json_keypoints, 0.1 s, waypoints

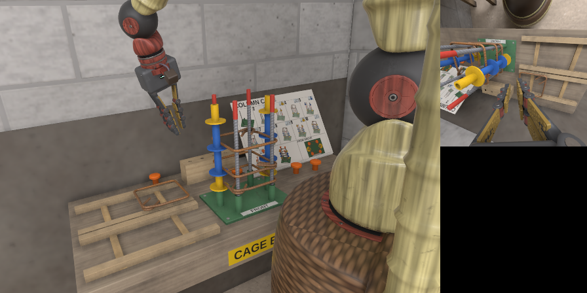R 553 -68 297, 7 -34 -94, 32 90 -31, 15. Base. Camera -25 481 518, 58 -74 -35, -80 -60 -5
{"arm": {"points": [544.9, -26.7, 409.8, 547.5, -83.7, 302.8, 558.6, -52.3, 292.1]}, "base": [0.0, 0.0, 0.000]}

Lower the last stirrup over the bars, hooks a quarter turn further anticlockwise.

{"arm": {"points": [583.2, -39.4, 373.6, 592.8, -80.7, 260.0, 584.3, -47.5, 252.6]}, "base": [0.1, -0.6, 0.000]}
